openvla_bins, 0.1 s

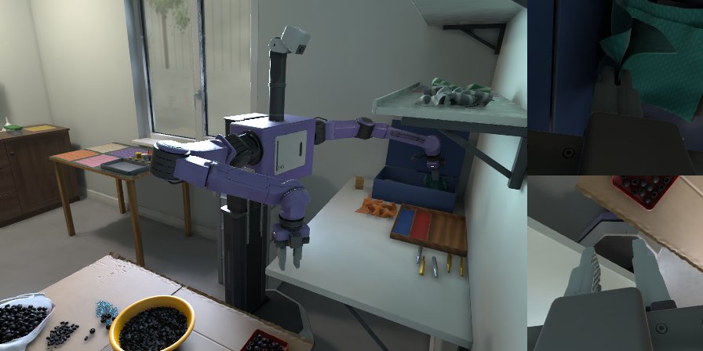R 73 252 918, -1 94 33, -97 7 -25, 33. L 888 10 1651, 36 79 50, -49 61 -62, 3. Base. Camera 651, 2 -94 -33

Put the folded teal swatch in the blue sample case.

128 128 128 128 128 128 91 125 133 125 126 126 131 12 128 128 128
